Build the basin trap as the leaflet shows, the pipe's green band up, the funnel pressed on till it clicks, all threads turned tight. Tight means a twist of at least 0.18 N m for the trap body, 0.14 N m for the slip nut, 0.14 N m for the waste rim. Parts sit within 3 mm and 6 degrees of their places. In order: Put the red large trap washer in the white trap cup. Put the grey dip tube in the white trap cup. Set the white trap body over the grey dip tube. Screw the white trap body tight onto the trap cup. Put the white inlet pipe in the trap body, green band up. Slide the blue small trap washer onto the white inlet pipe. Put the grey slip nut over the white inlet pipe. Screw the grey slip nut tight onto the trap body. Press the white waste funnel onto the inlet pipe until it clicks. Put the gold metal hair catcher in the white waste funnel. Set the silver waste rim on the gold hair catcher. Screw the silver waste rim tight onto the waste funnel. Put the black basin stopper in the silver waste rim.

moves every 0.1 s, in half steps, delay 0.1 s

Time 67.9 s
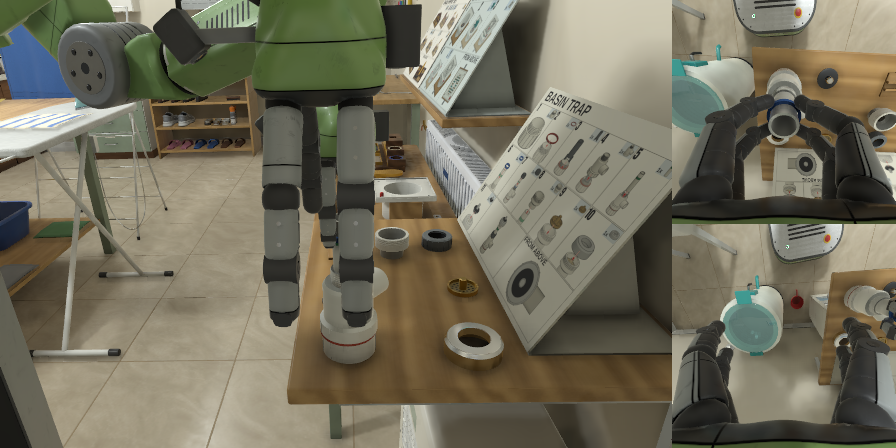C523 R497531320500600500504500600126t518426647i518574647m482574647r482426647e426496310 L499557376500600499498501600021t519518646i518481646m482482646r482518646e429511404

L498534502t500492497i500511496m500510496r500489496
L498524502t500492497i500512496m500511496r500488496
L496516500t499492497m500511496
L498508500i500513495m500512496r500488496
Lt499492497
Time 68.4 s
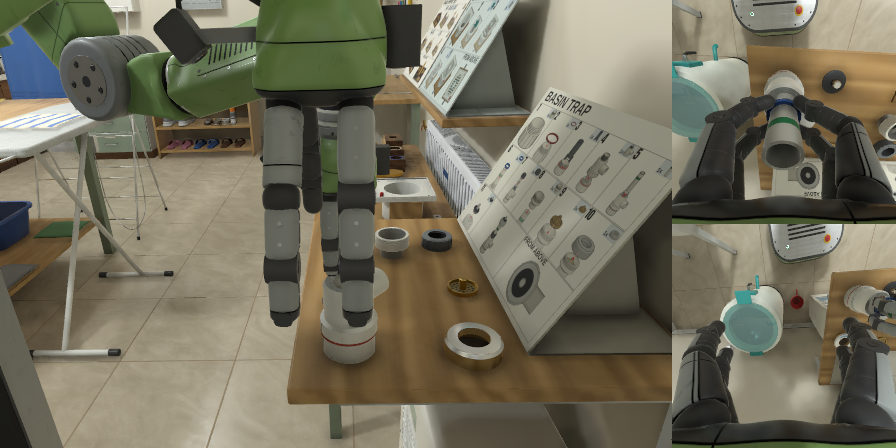C523 R497531320500600500504500600126t518426647i518574647m482574647r482426647e426496310 L500565376500600499498501600019t519517645i518482646m482483645r482516645e429514404

Li500514495r500487496
Lt500491497m500513496
Lt500493498i500511497m500510497r500490497
L496504502t500498499i500504499m500503499r500497499
L496500502t500501500i500500499m500499500r500501500
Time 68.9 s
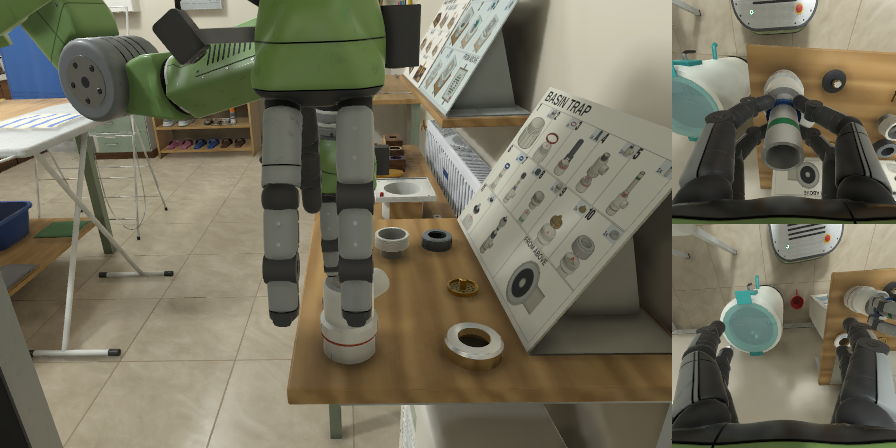C523 R497531320500600500504500600126t518426647i518574647m482574647r482426647e426496310 L500565376501600500498500600019t519517645i518482646m482483646r482516645e429514404

Lt500502500i500499500m500499500
L498498500t499500500i500501500m500501500
L498486502t499501500i500501500m500500499r500501501
L498468502t500504500i500497500m500497500r500504501
L498442500t500512500i500489499m500488500r500513501
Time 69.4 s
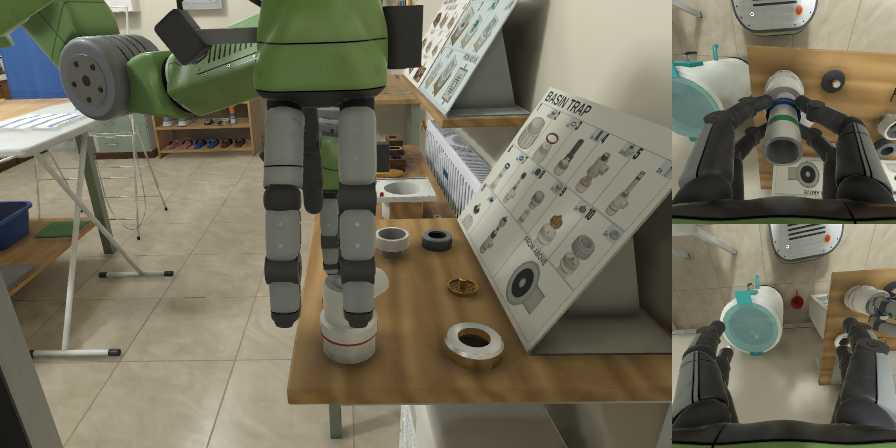C523 R498532320500600500504500600126t518426647i518574647m482574647r482426647e426496310 L500564376500600499498501600023t519519646i518480646m482481646r482518645e429514404

L498420500t500519500i500481499m500481500r500521500
L500410504t500513500i500486500m500485500r500515500
L505414512m500492500
L514436527t500501501i500498501
L525464542m500500501r500500501
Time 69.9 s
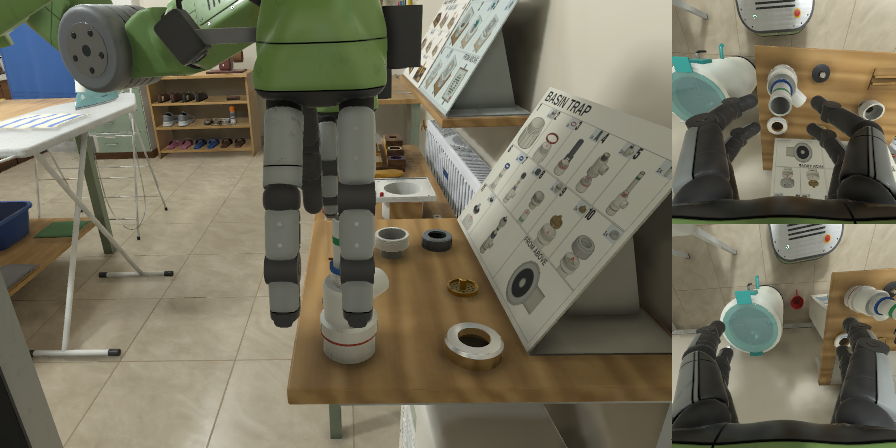C523 R497531320500600500504500600126t518426647i518574647m482574647r482426647e426496310 L501543378501600499498501600058t519537646i518463646m482463646r482537646e431505403

L535500561
L542526574
L545542580
L547546582
L547548582
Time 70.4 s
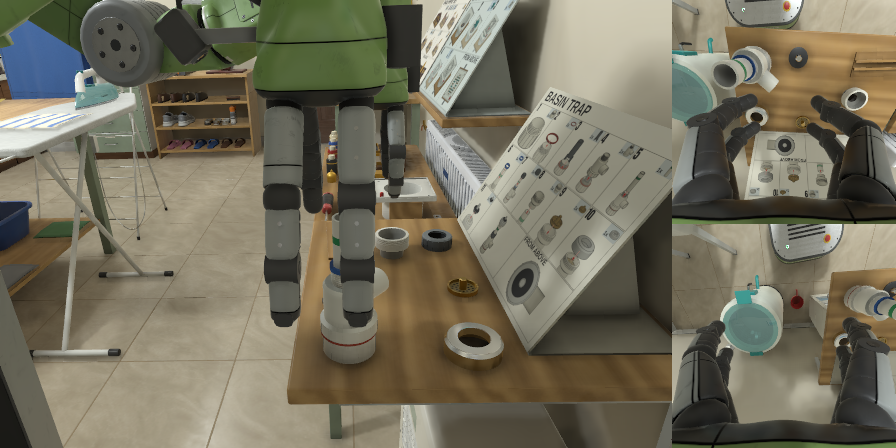C523 R498531320500600500504500600126t518426647i518574647m482574647r482426647e426496310 L511547396499600499498501600059t519537647i518463647m482463647r482537647e437504405

L545550582502498498500
L545550582
L547548582
L547548582
L547548582
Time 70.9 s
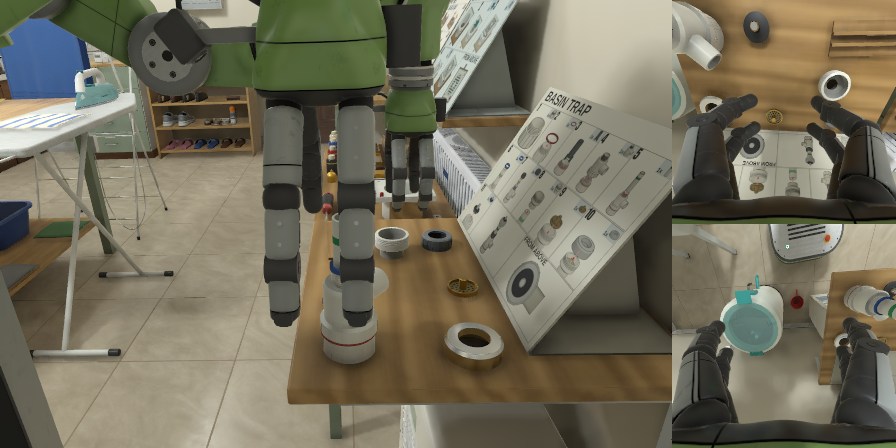C523 R497531320500600500504500600126t518426647i518574647m482574647r482426647e426496310 L523560418499600499497501600059t519537647i518463647m482463647r482537647e446508410

L547548582
L547548582
L547548582
L546548578
L539552565502500496500
